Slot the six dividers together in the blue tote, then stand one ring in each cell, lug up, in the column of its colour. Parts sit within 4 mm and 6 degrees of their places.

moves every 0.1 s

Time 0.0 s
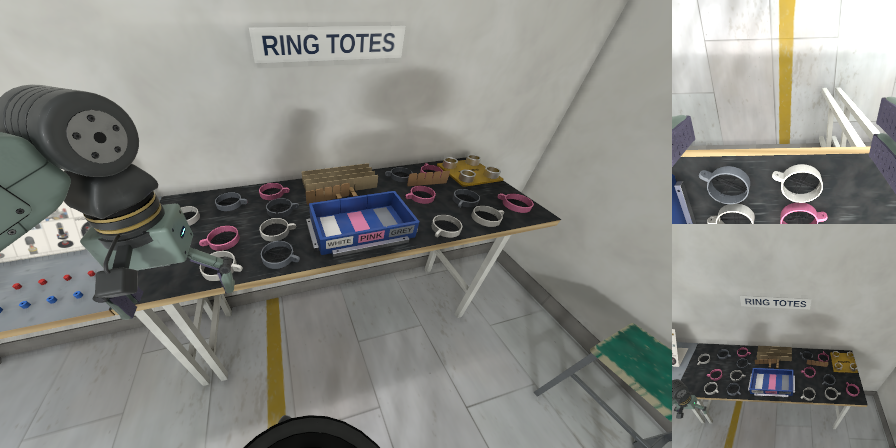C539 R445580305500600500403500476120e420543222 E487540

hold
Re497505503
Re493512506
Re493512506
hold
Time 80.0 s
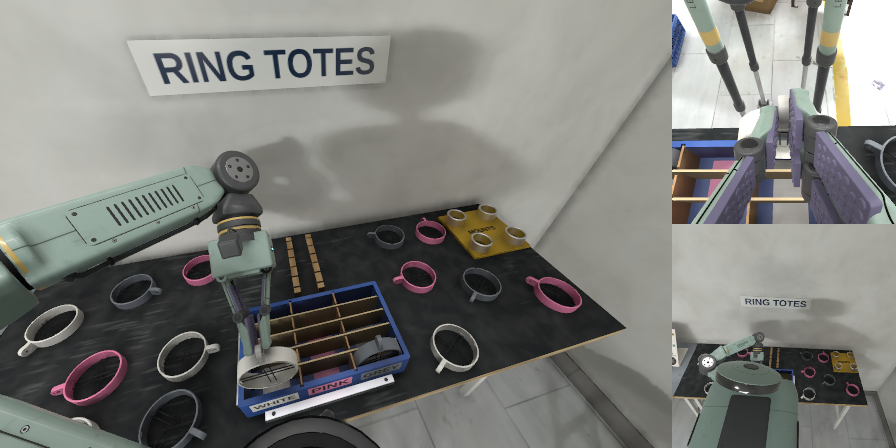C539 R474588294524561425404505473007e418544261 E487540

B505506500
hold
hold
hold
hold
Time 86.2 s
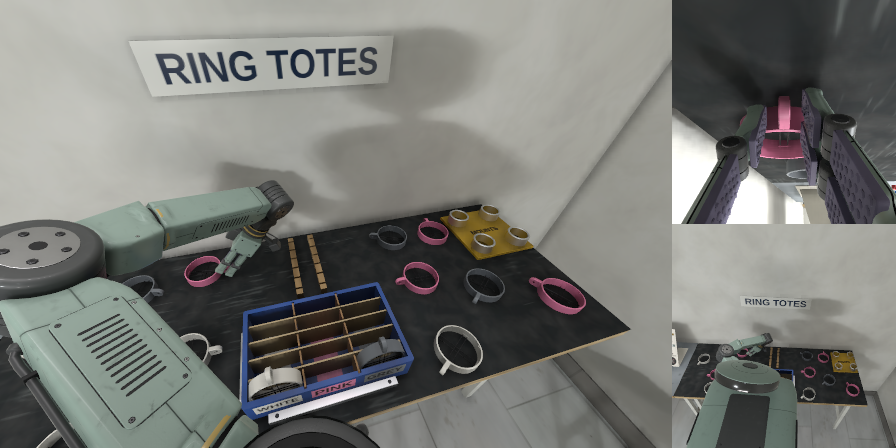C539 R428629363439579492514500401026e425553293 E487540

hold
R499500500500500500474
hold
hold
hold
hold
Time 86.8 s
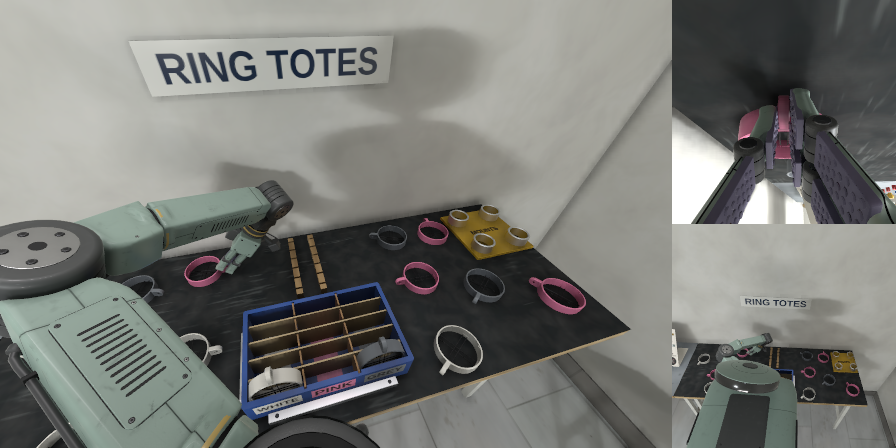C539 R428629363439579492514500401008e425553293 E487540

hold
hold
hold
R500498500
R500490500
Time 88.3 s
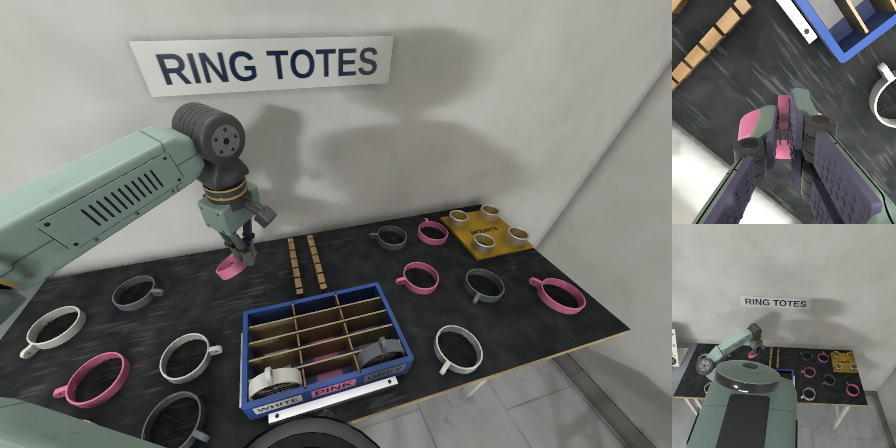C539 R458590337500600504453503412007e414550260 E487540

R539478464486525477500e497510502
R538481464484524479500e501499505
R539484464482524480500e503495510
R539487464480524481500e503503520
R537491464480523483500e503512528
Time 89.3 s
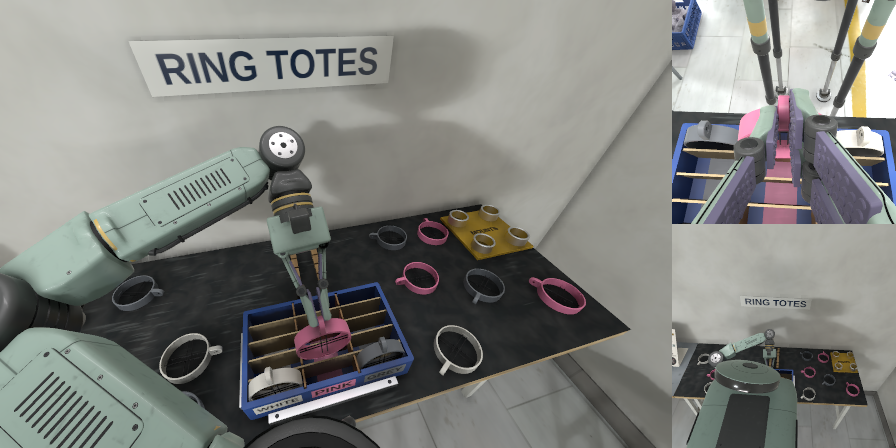C539 R496584302525565428404504471007e417560282 E487540

R509514491493505498500e503513512
R504509496497502499500e501507505
hold
hold
hold
R500511501
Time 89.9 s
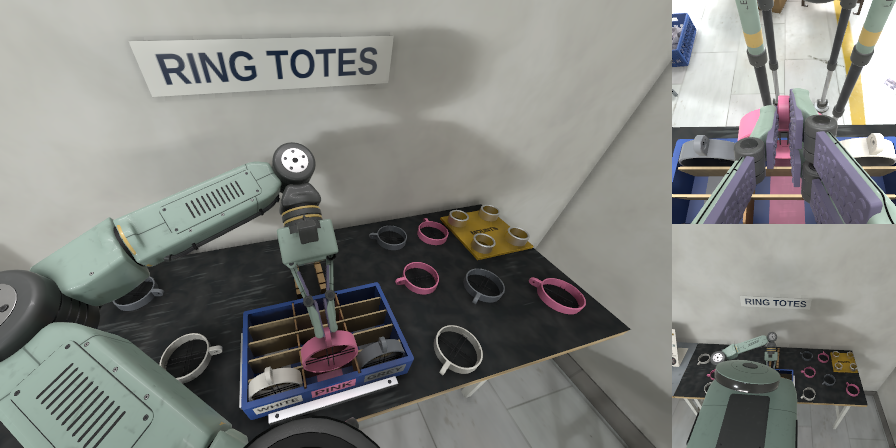C539 R497587300524562425404505473007e418563285 E487540

R500522501e498510500
R501528500e498501497
R500530500e498498496
R500528500e498504498
R500524500e498511500
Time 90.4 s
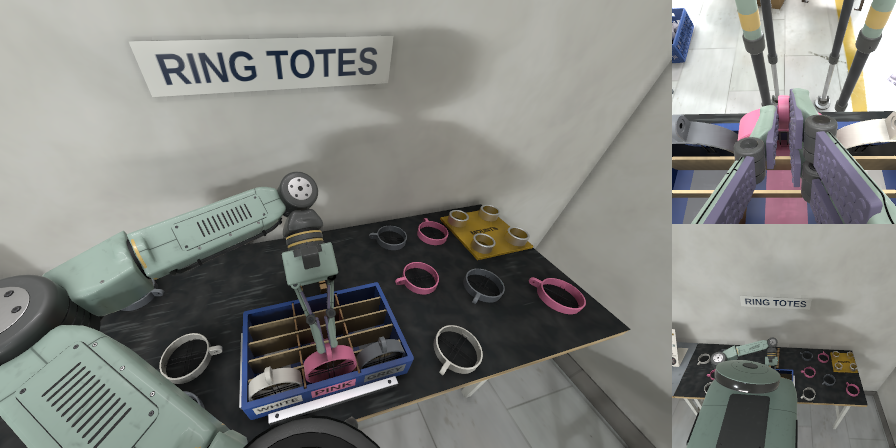C539 R497600301524561424404505473007e417566285 E487540

R500518500e499511501
R500513500e499507500
R500507500e500502500
hold
hold
R500500500
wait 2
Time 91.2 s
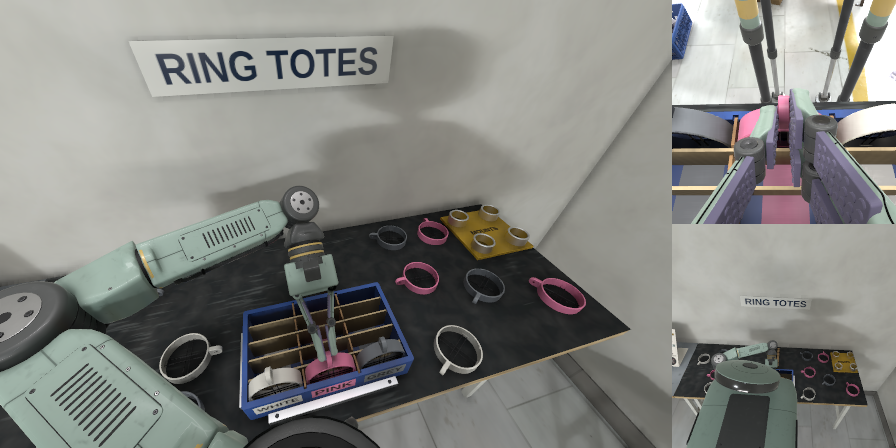C539 R497607300524561425404505473007e417569285 E487540

hold
R500500500500500500518
hold
hold
hold
hold
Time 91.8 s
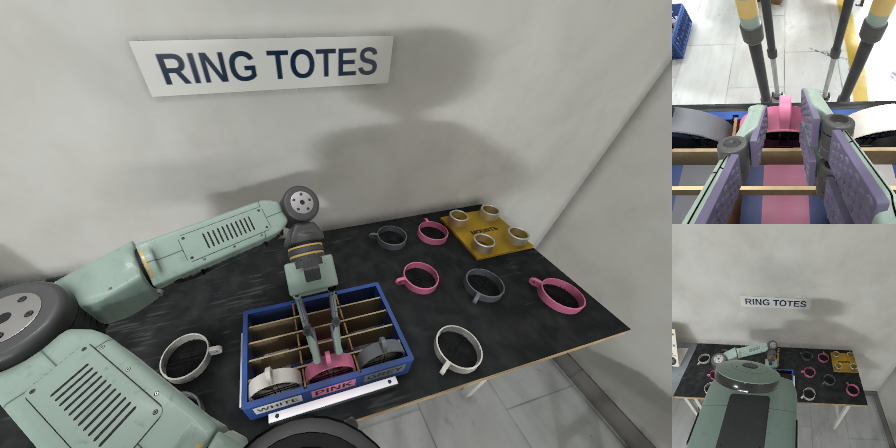C539 R497607300524561425404505473024e417569285 E487540

hold
hold
R500492500
R501483500
R508473504504502501500
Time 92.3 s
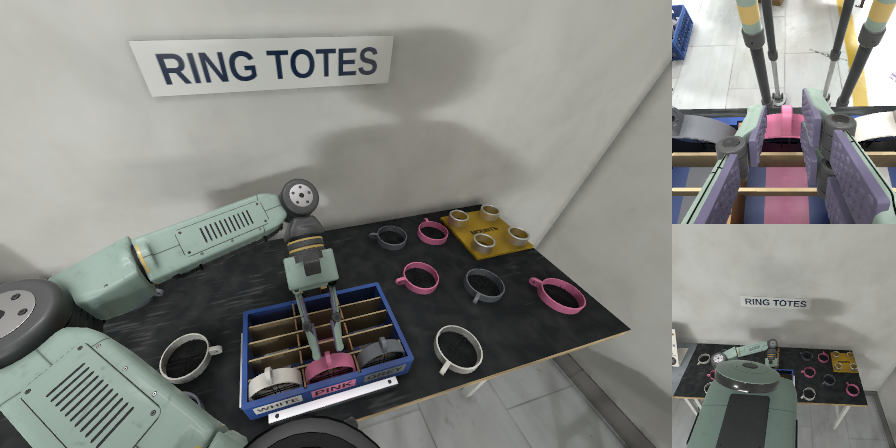C539 R498604300524562425404505473026e417568285 E487540

R518468508509506502500e514471517
R534477514517511503500e526466532
R547493520524515503500e536471543
R554504524528517502500e542475545
R557509525530518500500e546475541
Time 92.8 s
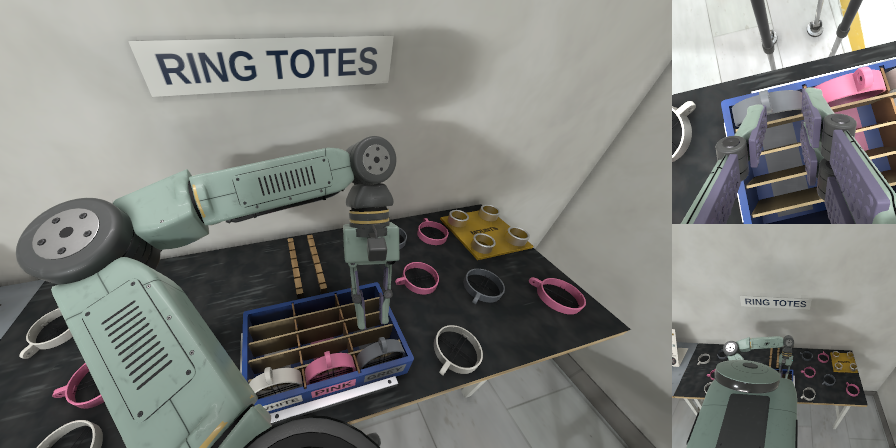C539 R520596311504587452400504500026e432552302 E487540

R557512524530517498500e544478533
R557515525530518496500e543489532
R557517526530517494500e541504532
R558519526530517492500e538505527
R556521524528516491500e534501520
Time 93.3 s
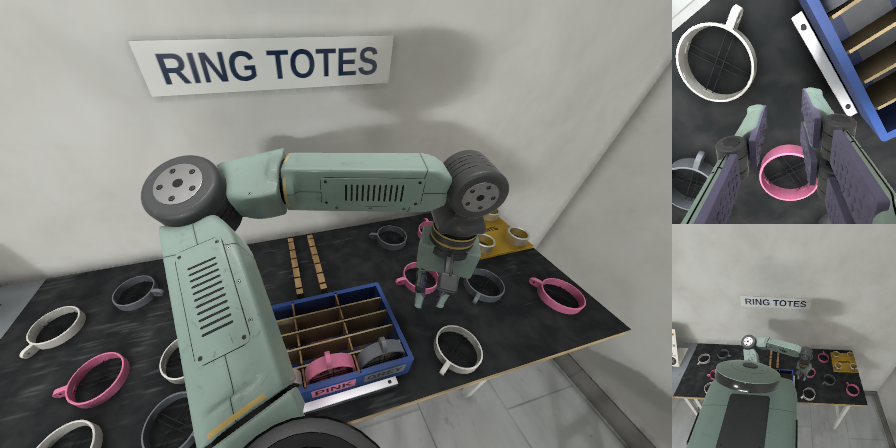C539 R547603323502600498405503531026e455548320 E487540

R555522524527516489500
R553522523526515488500
R552523522525515487500
R548522520522514487500
R541520517518513487500
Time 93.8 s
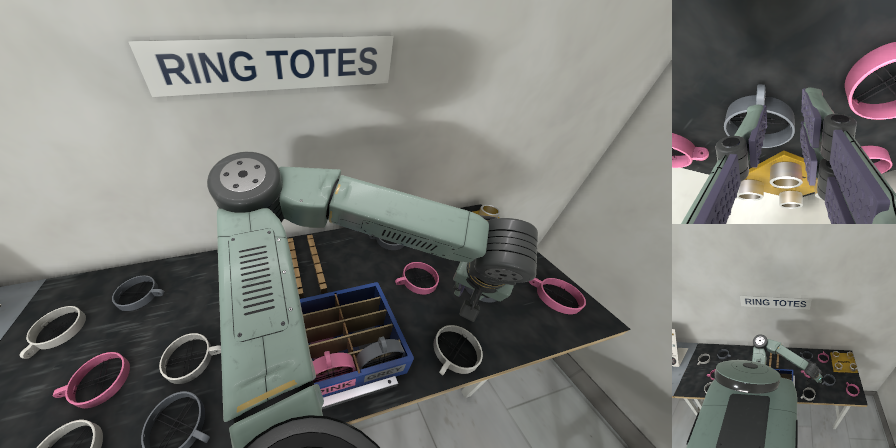C539 R577616336529587540419500558026e470550328 E487540

R531516512513509490500
R520511508509506493500
R510505504505503496500
hold
R500501501
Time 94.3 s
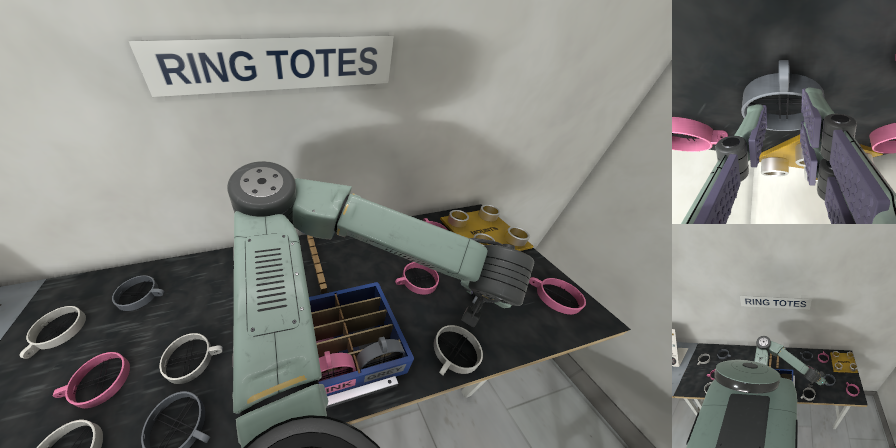C539 R585620339539579547424500565026e474555331 E487540

hold
hold
hold
R500506500
R500511500
R501516500
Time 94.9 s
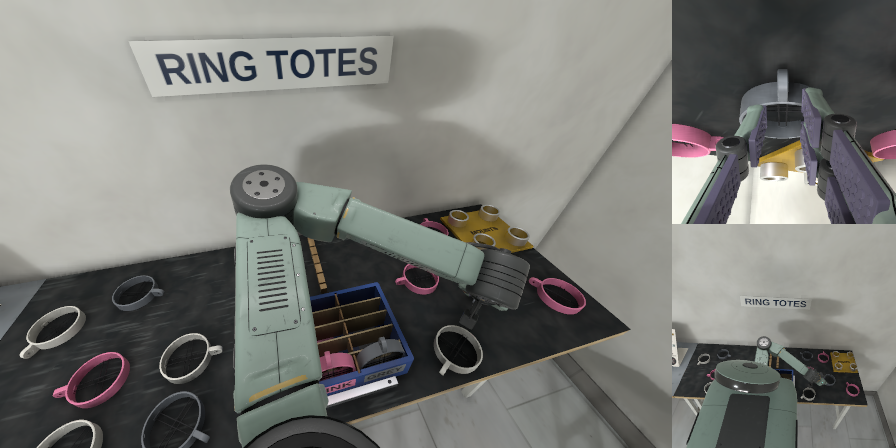C539 R585623339539579547424500564026e474556331 E487540

R501517500
R501515500
R500510500
R500505500
hold
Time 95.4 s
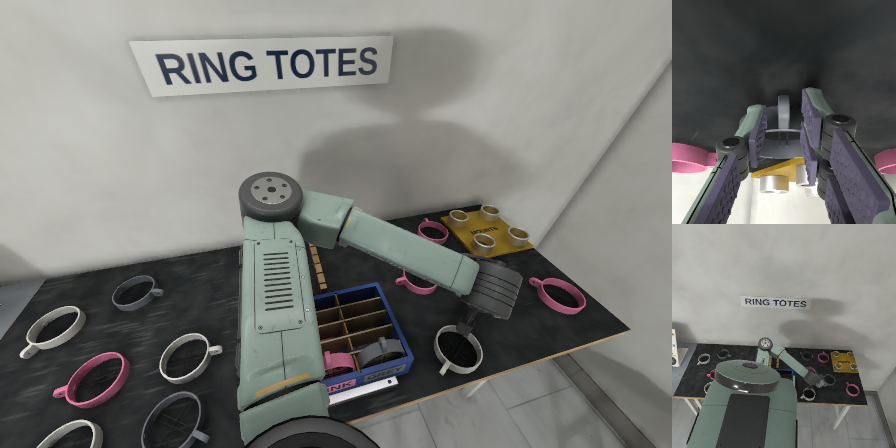C539 R585629339539579547424500565026e475560332 E487540

hold
hold
R500500501500501500474
hold
hold
hold
